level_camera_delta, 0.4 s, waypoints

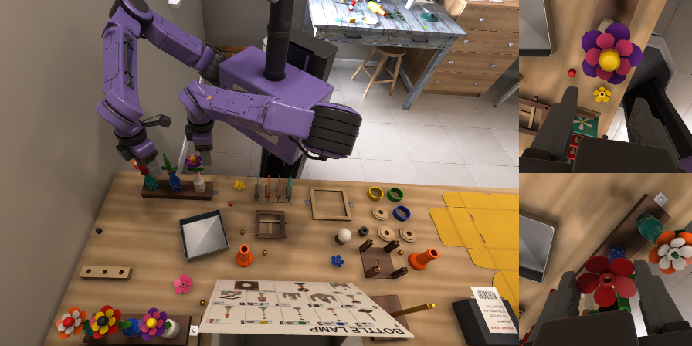R -289 601 436, -1 100 -1, -76 0 65, 54. L -131 613 501, -1 100 0, -13 0 99, 52. Base. Camera 833, 4 81 58, 100 -5 0

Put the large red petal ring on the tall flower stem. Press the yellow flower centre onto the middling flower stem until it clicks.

R527470533501493499498 L567598514500504499500 B501500500
